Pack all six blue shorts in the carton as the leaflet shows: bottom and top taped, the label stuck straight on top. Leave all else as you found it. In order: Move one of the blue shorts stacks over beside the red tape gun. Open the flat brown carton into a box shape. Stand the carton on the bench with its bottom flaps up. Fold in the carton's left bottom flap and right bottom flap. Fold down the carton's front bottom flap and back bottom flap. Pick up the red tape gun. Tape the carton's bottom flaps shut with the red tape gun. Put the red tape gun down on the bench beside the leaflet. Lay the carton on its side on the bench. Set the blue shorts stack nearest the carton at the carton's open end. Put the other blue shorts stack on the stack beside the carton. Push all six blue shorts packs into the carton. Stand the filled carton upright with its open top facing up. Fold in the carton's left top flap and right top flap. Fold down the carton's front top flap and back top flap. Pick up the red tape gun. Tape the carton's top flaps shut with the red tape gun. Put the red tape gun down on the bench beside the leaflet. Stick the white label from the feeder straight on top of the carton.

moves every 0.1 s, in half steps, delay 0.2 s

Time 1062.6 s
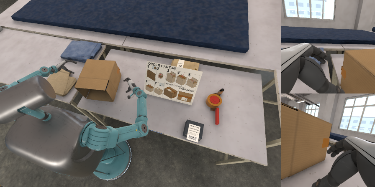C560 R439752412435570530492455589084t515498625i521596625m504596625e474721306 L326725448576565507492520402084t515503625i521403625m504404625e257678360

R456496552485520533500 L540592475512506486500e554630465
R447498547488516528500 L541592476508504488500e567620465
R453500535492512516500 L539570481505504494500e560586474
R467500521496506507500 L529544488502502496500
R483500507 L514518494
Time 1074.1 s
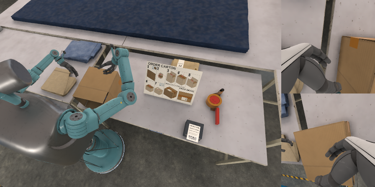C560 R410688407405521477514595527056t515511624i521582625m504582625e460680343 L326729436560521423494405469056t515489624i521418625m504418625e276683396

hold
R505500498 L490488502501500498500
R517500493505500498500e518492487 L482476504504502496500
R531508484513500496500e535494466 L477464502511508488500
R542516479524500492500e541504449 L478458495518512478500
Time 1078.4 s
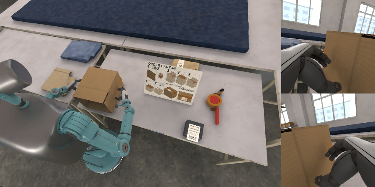C560 R423747390427554542532472590056t515511624i521582625m504582625e445714278 L347747411584553498479529406056t515489624i521418625m504418625e262716332

R475502505 L524500492
R470504507t503501501 L528502489
R468506506 L530502489t504500500
R466506505501498503500t506502501 L531504487t506500501
R466508505t508502501 Lt508500501
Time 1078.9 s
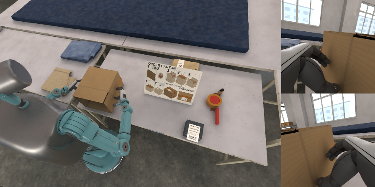C560 R421746391428554543533471590057t510510624i519582625m504582625e446714278 L349746411584554499481529406056t510489624i518418625m504418625e262716332

Rt510502501 Lt510500501i504500501
Rt512502501 Lt512500501i505500501
Rt513502501 Lt513500501
Rt514501501i504500501 Lt514500501i506501501
R468504506t515501501 L530502489t515500501
R469500509497496505500t517501501 L532498489495506497500t515500501i506501501
R469492513492496507500t518501501i505499501 L533490492490506497500t516500501i506501501
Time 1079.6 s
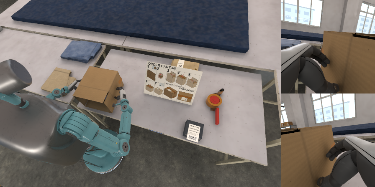C560 R421746391429555544533471590056t509512624i519583625m504582625e446714278 L349747411584555500481529406056t510488624i518417625m504418625e262716332

R468484515489496508500t519502501 L534480495487506500500t517499500e512506515
R468476515486496511500t520502500 L535472498482506500500t518500500i507501501e520508514
R467470512481496511500t521502500e528486525 L534466495479506501500t519500500
R467466508478496511500t522501500i506500500e518492522 L534464490477506502500t519501500
R466468505478498513500t523501500i506499500 L533464488475504501500t520501500i508502501
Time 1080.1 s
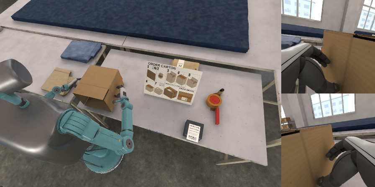C560 R422742393428558538534482592055t510513624i519583626m504582625e455709281 L349742414582557494480518404055t511488624i519417625m504418625e264716335

R466474505483498512500t524500500i506498500 L533470488480504499500t520501500i508503501
R466482505490498511500t524500500i507498501 L532478485486504497500t521502500i508503501
R464488504t525500499 L533486483t521502500i508504500
Ri506497500 Lt521502500
Rt525500499i506497500 Lt521502500i507505500
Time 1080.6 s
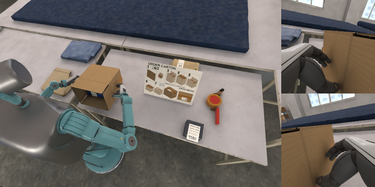C560 R423737393425560530534496594056t512512624i520583625m504582625e457708284 L349737414579560486480503402055t513487624i521416626m504418625e266717337

R462496503501498507500 Lt521502500
Rt525502499 Lt521501500
Rt525502499
Rt525503499 Lt522500499i505503500
Rt526503499
R462492505498500508500 L536492482494504495500t522499499
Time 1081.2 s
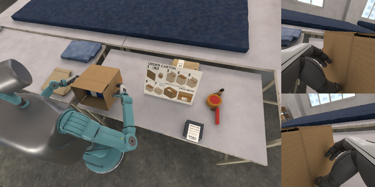C560 R423737393425560529534497594057t514510624i522582625m504582625e458708284 L349737415579560485479503402057t514490625i522418625m504418625e266717338

R463488506493500510500t526504499i504499501 L535486484488502496500i504502501
R465478507482500513500t525504499 L537478485479504498500
R467470508472500515500 L538470488470504501500t522499499
R468468511467502517500t524503499i503498501 L538468492464502504500
R469470513464502518500 L537468494462502505500i503504500
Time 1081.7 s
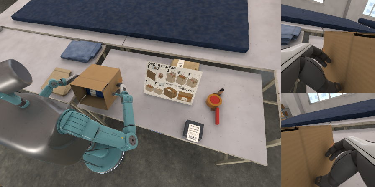C560 R423735393424560525534504594056t514511624i522583625m504582625e459707286 L349735415578560481479496402056t514489624i522417626m504418625e266717341

R468472515464502518500 L538472495460504504500
R469476516464502518500t523501499 L538476497460504504500t521501500
R469480516464502518500i502496500 L539480498459502506500i502505500
R470484519464502518500t522501499 L539484498461502507500t520502500i502506500
R469488520462502517500t522500499i501495499 L539488498461502507500i501506500
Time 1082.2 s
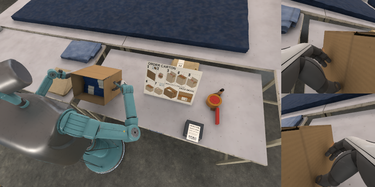C560 R424728395418557508534536587055t514513624i523584626m504582625e463704298 L351728418572557461480463409055t514487624i523416626m504418625e270715357

R470492519462502517500t521499499i501494499 L539492498461502507500t520503499i501507500
R470496519462504517500i501493499 L538498499461502507500i501508500
R472500520463504515500t521499500i501493500 L540502500462500508500t520504500i501508500
R471504521466504514500i501493500 L538504499464500509500
R470508519469502513500t522498500 L537508498465500507500i501509500
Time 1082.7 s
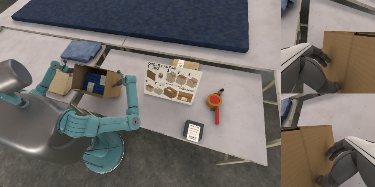C560 R426726398412547490528567568055t513513624i522584625m504582625e463701313 L353726422567547442484433428055t514487624i522416625m504418625e278710373

R469508516471502512500t522498500i501493500 L538508497470500507500t519504500
R470510514475504510500t522497500 L537508494475500505500
R470510514478504507500i502492500 L536510491479500505500t519505500
R470510511481502506500t522495500 L535510489482500504500
R468510511483502507500 L534510490483500503500i502508499
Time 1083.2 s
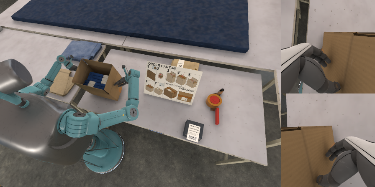C560 R427729401408532480521587544053t513514624i521583625m504582625e459697328 L354729425563533429491413452054t514486624i521417626m504418625e288703384

R468510511484502505500t521495500 L534510490483500503500t518506500
R468508511486502506500t521495500 L533508488485500503500
R468506511486502506500t521494500 L533506488487500504500
R466504510489502504500i501495500 L533502488490500502500i502507500
R467500508494500504500 L533498488493500501500t518505500
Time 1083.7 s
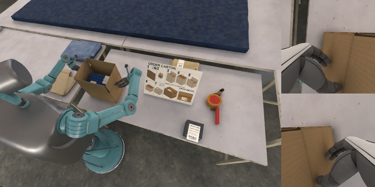C560 R428733402406524476516594530053t513513624i522581625m504582625e456694334 L355733426561524425496406466055t513488624i521418625m504418625e294700388

R467496508496500503500
Ri501498500 Li502504501
Ri501500501 Lt519502500
Li502502501
Ri501501501
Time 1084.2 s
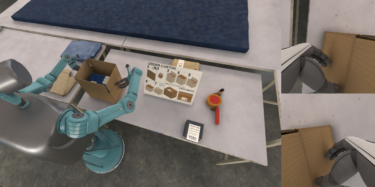C560 R428734402406522475516595526054t512511624i521579625m504582625e456694336 L355734427561523424498405470056t512490624i521421625m504418625e295699389

R470496507 L530496486t519501500i502501501
R474496507i501502500 L525496486
R483496503t521497499i501503500 L516494490t519500499i502500501
R494494499i501504500 L505494494i502500500
R509492496 L492494498i502500500
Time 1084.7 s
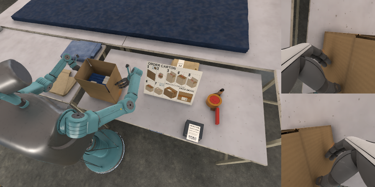C560 R428734402406522475515595526054t513512624i522580625m504582625e456694336 L355734427561523424498405469056t514490624i522420626m504418625e294699389

R521492495i500501500 L479494505i500499500
R523492494t510495499i499500500 L476492508t508503500i498498500
R524494492t496499501 L476494508t494501501
R514496494t485502501 Lt488499501i499499499
Rt487503501 L495498502t487498500
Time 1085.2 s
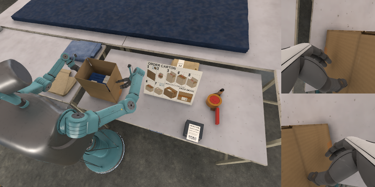C560 R433732400406521475515596525059t532508624i521582625m504582625e458693335 L350732428561522424497404471057t529490624i522419626m504418625e292698389

Rt489502500
hold
Rt497502500i500498500m500498500 L501500498t498502500i500497500m500498500
R496500487t499505500i500495500m500495500 L496500487t499508500i500492500m500492500
R490500470i500495500 L490500470t499513500i500487500m500487500e464514482
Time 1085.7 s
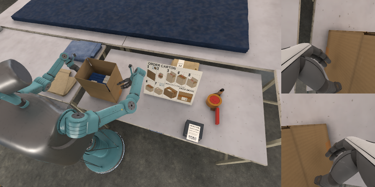C560 R433732400406521475515596525056t516511624i521582625m504582625e458692335 L349732428561522424497404471056t516488624i521418625m504418625e292698390

R481500441t500505500i500495500m500495500 L479500440t500517500i500484500m500484500e428520466
R470500413t500504500i500495500m500495500 L470500413t500517499i500487500m500483500e402522450
R465498392t500504500i500495500m500495500 L463500392e398524435
R462498384t500504500i500495500m500495500 L460500383i500495499e407522423
R461500382t500504500i500495500m500495500 L461500382
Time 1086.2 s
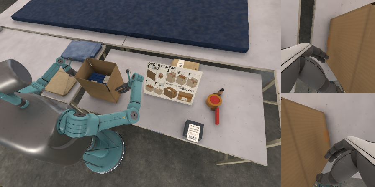C560 R427732382406522476516595525041t515518625i521574625m504574625e463700314 L343732410561522424497405470096t515511623i522397625m504395626e273703379

R460500383t500504500i500495500m500495500 L460500383
R462498389t500505500i500495500m500495500 L462498389
R465498397t500505500i500495500m500495500 L465498397
R475500422t500505500i500495500m500495500 L474500424498502499500
R484500452t499505500i500495500m500495500 L484500452
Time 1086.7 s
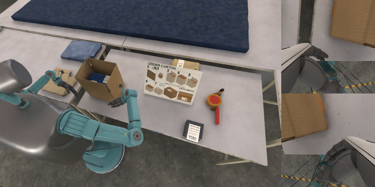C560 R417732352406522476516595525027t516524625i521566625m505566625e468698284 L333732380561522424497405470096t515512623i522395624m504394625e251704357

R493500478t499505500i500495500m500495500 L493500478
Rt500505500i500494500m500495500
Rt500505500i500494500m500495500 L500500500
Rt500505500i500494500m500495500
Rt500506500i500494500m500495500
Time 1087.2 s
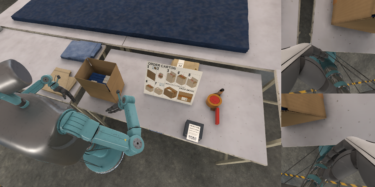C560 R415732346405521475515596525014t515530625i521559626m505559625e469695278 L331732373561521424497404471096t515512623i522395624m504394625e247702352

Rt500506500i500494500m500495500 B500497502
Rt500506500m500495500 B500488507
Rt500506500 B500475514
Rt500502499i500498499m500499499 B500463521
Rt501510496i499493497m500496498 B500453527
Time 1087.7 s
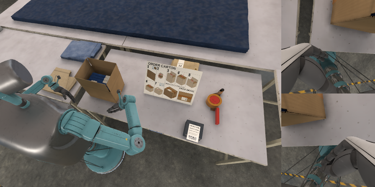C560 R419732345406521473515596525000t515539625i521551626m505551626e475695279 L334732371562521425497404471096t515512623i522395624m504394625e251702348

Rt502521491i498486494m500493497 B501446532
Rt502516494i499489495m500495498 B502441535
Rt501507498i500495498m500499500 B502439535
Rt501501499i502498499m500501500 B501440535
B501443533
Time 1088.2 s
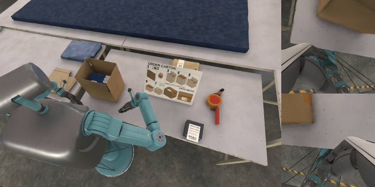C560 R443732345410521462511596527000t514542624i521550625m504549624e506695287 L355732361571521433501404471096t515512623i522395624m504394625e276702328

R498500499 B501449530
B501458525
B500469519
B500481512
B500493505
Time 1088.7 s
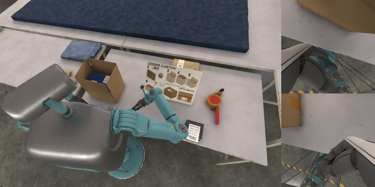C560 R463732348415521452508596528000t515541623i521551625m504550624e531695296 L375732353578521441504404471096t515512623i522395624m504394625e299702312

hold
hold
hold
hold
hold
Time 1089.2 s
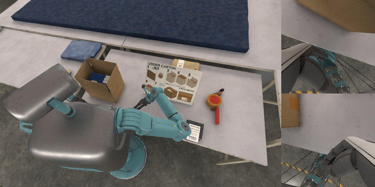C560 R463732348415521452508596528000t515541623i521551625m504550624e533695297 L375732353578521442504404471096t515512623i522395624m504394625e300702311

hold
hold
R499500502 L488486501501502498500
R498502504503500499500 L475468505504506497500
R495504513508500497500 L456444511509514491500
R493506523513500496500 L442426518514524485500
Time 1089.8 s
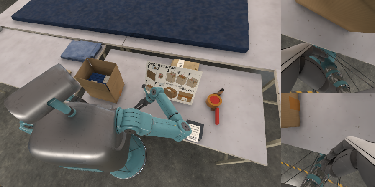C560 R464732348415522452508595529000t515541623i521551625m504550624e533696297 L373729353578521441503405470096t515512623i522395624m504394625e298700312

R490508533517502493500 L438418525522534480500
R486508540520502492500 L444420530526542475500e482466540
R485508544522502491500 L454428533529544474500e480456548
R484506546524502492500 L460438534530544472500e484456550
R484502546524502492500 L467446535531542471500e489460548
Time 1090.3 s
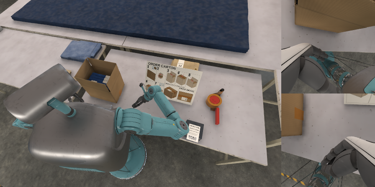C560 R461734356416533456513590542000t515541623i521551625m504550624e531698300 L359710359562522425477413456096t515512623i522395624m504394625e293692317

R484500546525502490500 L470452536533542470500e493462548
R483496547527502491500 L474454538533540470500e499466547
R484494550526502493500 L476458539535538471500e506474546
R484490550526502493500 L479462541535538471500e509476545
R482488549526502493500 L483464543538536470500e508472547
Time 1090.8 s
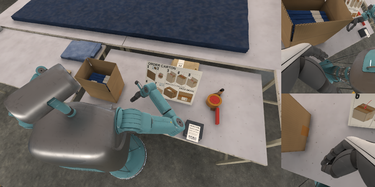C560 R457735369419548467520577561000t515541623i521551625m504550624e527702305 L350697368538533414439439450096t515512623i522395624m504394625e290682330

R479484550528502494500 L485466544538534470500e509468545
R479482550528502494500 L486466545540534471500e514474543
R480478548528502494500t501503499 L490468546540534469500e519476543
R480476548528502494500t501504500i499497499 L492472547540532469500e520476544
R480472548528502494500 L493472548542530470500e521476542
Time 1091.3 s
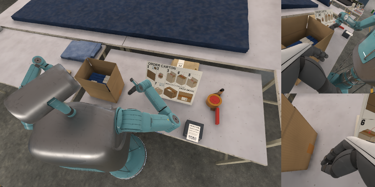C560 R452732383422560481526558577000t515541623i521551625m504550624e522705311 L345688380522555419412477460096t515512623i522395624m504394625e293674342

R478468547528502494500 L497474550544528471500e521476538
R478466547528502494500t501503499i500497499 L501474550547528470500e524478537
R476462546530502495500 L503476551547526470500e524476537
R476460542530502495500 L508480551548524473500e524480532
R477458540530500495500 L514484552549522473500
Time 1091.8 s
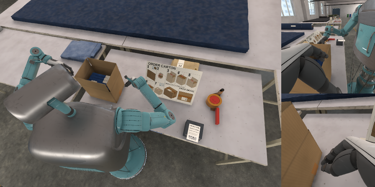C560 R446723397425567499529535589000t515542624i521551626m504550625e516707318 L344682394522577440402515484096t515512623i522395624m504394625e299668353

R476454539529500497500 L524492550549522473500
R477454537527502496500 L535500547549520473500
R479454532526502497500 L548514542548518477500
R482460527521500497500 L553528536541514481500
R487474516514500498500 L547532522527510487500
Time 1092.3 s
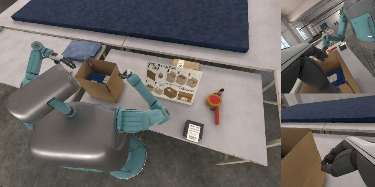C560 R440710409429568519531507595000t515542624i521551626m504550625e509709326 L352681410536590476410540519096t515512623i522395624m504394625e308667363

R494488508507500499500 L535530511514504494500
L519518503
hold
R500500500
hold
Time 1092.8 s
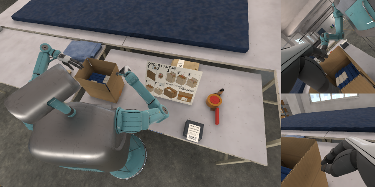C560 R438707411429567523531500595000t515542624i521551626m504550625e508709328 L360687413540591487414542528096t515512623i522395624m504394625e311671363

hold
Rt500502499
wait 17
Rt501503499
hold
hold
hold
R487498504 L502514501
R470496510 L505532498
R444500518 L519544494
R422510525 L532546489
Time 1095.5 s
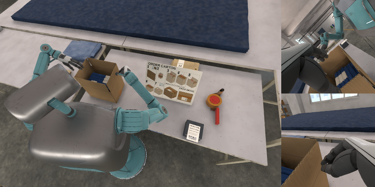C560 R435706412429567523531500595000t515541624i521551625m504550624e505710330 L361690413540591487414542528096t515512623i522395624m504394625e311672363

R414526528 L550538485502500505500e502520492
R417544527 L565532479504500511500
R432556519 L573538474506500519500
R451556513t502508497i500495498m500498500e472506502 L579554473509500527500
R470546505500500500500t500503499i500498499m500501502e491502500 L575572475511502532500t501495502
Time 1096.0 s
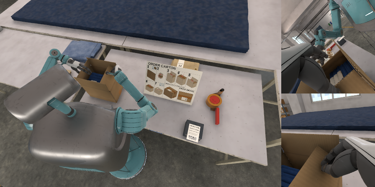C560 R417712419429567523531500595000t515541624i521551625m504548623e491712335 L372699409535593489411536529096t514516622i522395624m504394625e312677361

R487530503e496502498 L562582480511500535500t502494503
R497510501e499502497 L543576486510500530500t503493503
R505496498e504500500 L525562490507500522500t503492503
R519476494e517496502 L514544494504500513500t503491503
R539464490e531492500 L508530497503500508500t503490504
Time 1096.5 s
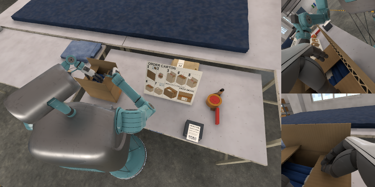C560 R412719420429567523531500595000t515541624i522551625m504548624e487712336 L386717405506600498405506532096t514517621i522395624m504394625e317681363

R564460483e555490490 L503516499500500504500t503491503
R586466481e573486481
R594474492e577482481
R588476511e567474491 L500506500
R569474542e545468514 L500506500m500498500
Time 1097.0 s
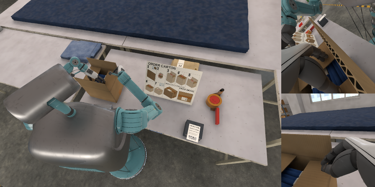C560 R427710416430567524531500595000t515541624i522551625m504549625e498710334 L387721404500600500405500532096t516511624i522395624m504395625e319682363

R547470566 Lt501496501
R510470581
R476474582 Lt500497501m499497500
R441480564 Lt500498501
R417488541
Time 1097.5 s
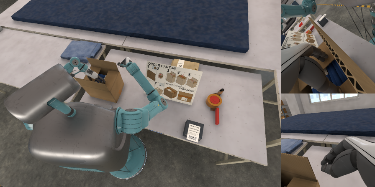C560 R439703431429567523531500595000t515541624i522551625m504549625e506702340 L388721404500600500405500532096t516510624i522395624m504395625e319682363

R407492511
R410496483e449500517 L500504500t500499500
R417506456e470508503 Lt499499500m500498499
R430518435e481520488
R448540426e489534468 Lt499499500
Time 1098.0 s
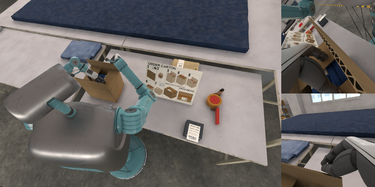C560 R416700434430567523531500595000t515542623i522551625m504549625e488700351 L388722404500600500405500532096t516511623i522395624m504394625e319682363

R470558431e499542453
R496568446e515540449 Lm500498500
R515572463t501504499i499492498e524532452
R521556481i499494498m500497498
R518534491t501507498m500497498 Lt499499500
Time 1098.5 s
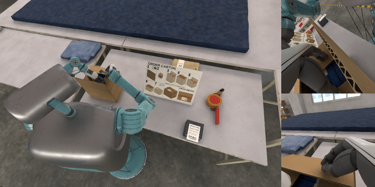C560 R410713419429566524531499595000t514542623i522551626m504551626e490708341 L388721404500600500405500532096t515511623i522395624m504393625e319682363

Rt502508498i499494498
Rt502510497i499495498m500498499
Rt503511496m500497499 Lt500499500m501499501
R504508500t502508498i499495498m500498500
Rt501502499i500499499m499500500 Lt500498500
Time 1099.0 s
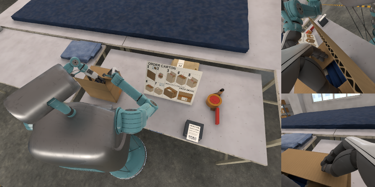C560 R412716418429566524531499595000t514542624i521549625m505549624e491709339 L388721404500600500405500532096t515512623i522395624m504393625e319682363

Rt501501499 L500498500t500497500m501499500
L500484500t500496501
L500462500
L498432499
Rm501500501 L494408495t500502500m500501500
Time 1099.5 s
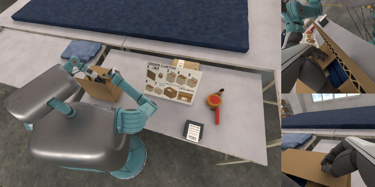C560 R412716418429566524531500595000t514541623i522551625m504549624e491709339 L388719404500600500405500532096t515509623i522395624m504393626e319682363

L485398486503500499500t500504500
L474406471509500496500
L462424456515500492500e436472467
L452452444522500489500
L450488439524500488500
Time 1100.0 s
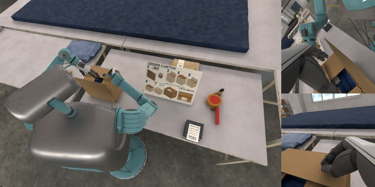C560 R412716418429567523531500595000t514541623i522551625m505549625e491709339 L384696399502600505405501532096t515512623i522395624m505393626e315674365

L459520448519500489500
L479542476510502494500
L500554513
L516552553495500502500
L525548578489500504500m499500500
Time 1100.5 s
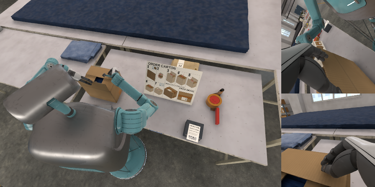C560 R412716418429567524531500595000t514541623i522551625m505549625e492709339 L375697389510597521405503532096t515512623i522395624m505393626e297673348

L528552586489500504500
L525562580488498505500m497502500
L520568562490498506500m496502500
L514560543493498505500m496502500
Rt501503500 L508542524t497499500m496502500
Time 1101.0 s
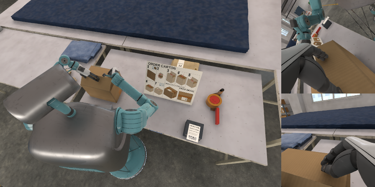C560 R412716418429567524531500595000t514541623i522551625m505549625e491709339 L381711407509599511406505533096t517513623i522395624m506393625e310679358

L504524511499498502500t495499500m499500500
L500512504t494498500m501499500
Rt501503499 Lt494498500
Lt493498500
hold
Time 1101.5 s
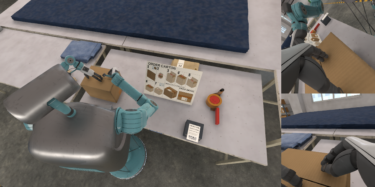C560 R412716418429567524531500595000t514541624i522551625m505549625e491709339 L382718411506599509405503531096t518513623i522395624m503394625e316682362

Lt495497501
hold
hold
hold
Lt498497500
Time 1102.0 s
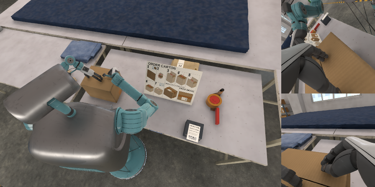C560 R412716418429567524531500595000t514541624i522551625m505549625e491709339 L382718411506599509405503531096t514513623i522395624m504394625e316682362

hold
hold
Lt499497501
hold
Lt500497500
Lt500496500
